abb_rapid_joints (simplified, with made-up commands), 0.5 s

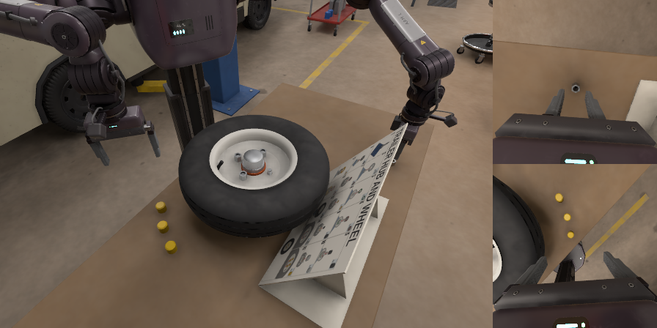R joints 133 66 -134 136 -76 10 -11, 338 -259 221, -1 1 -100, -25 -97 0, 110. L joints 89 53 -122 59 -60 16 -49, 528 486 59, 0 0 -100, 50 -87 0, 40. Torso joints 786. Base. Camera 899 -212 664, -64 29 -71, 45 89 -4
T_ROB_R: MoveAbsJ [133.4,65.8,-133.9,135.7,-75.8,9.9,-11.1], v10, fine, tool0;
T_ROB_R: g_MoveTo 110.0;
T_ROB_L: MoveAbsJ [88.8,52.8,-122.3,58.9,-59.9,15.7,-49.5], v10, fine, tool0;
T_ROB_L: g_MoveTo 39.9;
Set_torso [786.3];
Set_base [0.0,0.0,0.0];

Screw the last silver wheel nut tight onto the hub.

T_ROB_R: MoveAbsJ [133.3,65.7,-133.9,135.6,-75.8,9.9,-11.1], v10, fine, tool0;
T_ROB_L: MoveAbsJ [88.8,52.6,-122.2,59.1,-59.9,15.5,-49.3], v10, fine, tool0;
Set_base [0.1,0.0,0.0];
